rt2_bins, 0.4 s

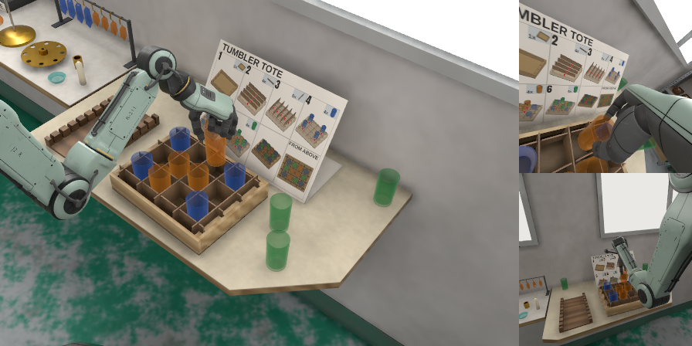R 614 -63 190, 0 0 -100, 69 -73 1, 31, tips 19 22 148, 20 90 150, 8 53 76, -14 51 68. Base. Camera -168 -810 1160, 55 43 -72, 64 -77 3

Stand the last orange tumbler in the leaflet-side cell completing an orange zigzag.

0 128 129 121 128 128 128 222 128 128 128 128 128 128 128 128 128 128 128 128 128 128 128
